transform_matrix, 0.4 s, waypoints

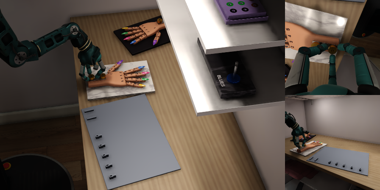R 415 177 71, -1 -1 -100, -95 30 1, 33, tips 0 -25 152, 21 12 152, -21 12 153. Base. Camera 401 -1238 1389, 12 69 -72, 99 -16 0
matrix: -0.297 -0.955 -0.012 0.415 -0.955 0.298 -0.006 0.177 0.010 0.010 -1.000 0.071; gripper: 0.033; thumb: 0.000 -0.025 0.152; index: 0.021 0.012 0.152; middle: -0.021 0.012 0.153
base: 0.000 0.000 0.000

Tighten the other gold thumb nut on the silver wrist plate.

matrix: 0.261 -0.965 0.003 0.415 -0.965 -0.261 -0.004 0.177 0.004 -0.002 -1.000 0.066; gripper: 0.024; thumb: 0.000 -0.021 0.152; index: 0.017 0.010 0.152; middle: -0.016 0.009 0.153
